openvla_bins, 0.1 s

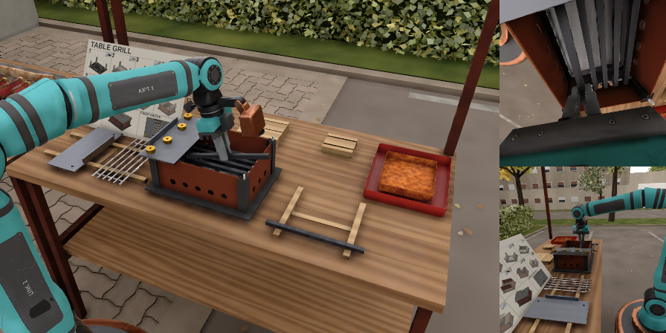R -65 -34 1155, 23 84 48, 41 -53 74, 11. Base. Camera 796, 0 -81 -59

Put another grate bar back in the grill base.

120 130 134 130 126 131 1 128 128 128
